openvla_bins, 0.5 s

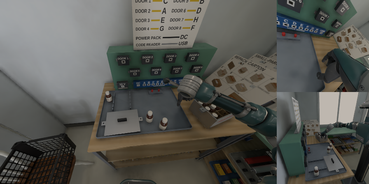R 255 58 562, 1 73 68, 62 -54 57, 25, tips 15 19 124, 16 75 125, 6 44 74, -10 40 66, -22 39 59. Base. Camera 578, 0 -73 -69

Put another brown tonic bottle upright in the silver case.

36 145 113 129 116 118 65 128 128 128 128 128 128 128 128 128 128 128 128 128 128 128 128 128 128
